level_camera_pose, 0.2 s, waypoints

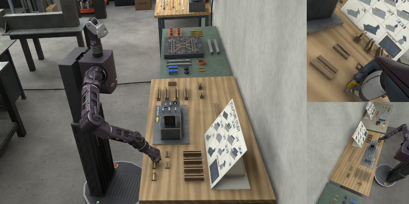R -79 1223 1239, -1 100 0, 100 1 -5, 0, tips 12 33 104, 20 45 106, 5 45 105, -8 34 52, -17 33 47. Base. Camera 1246, -4 56 83, 100 7 0
R480806560499600500600501495000t500500500i500500500m500500500r500500500l500500500 B500500500

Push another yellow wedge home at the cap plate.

Rt507540471i494477486m498480486r500500498l500499499
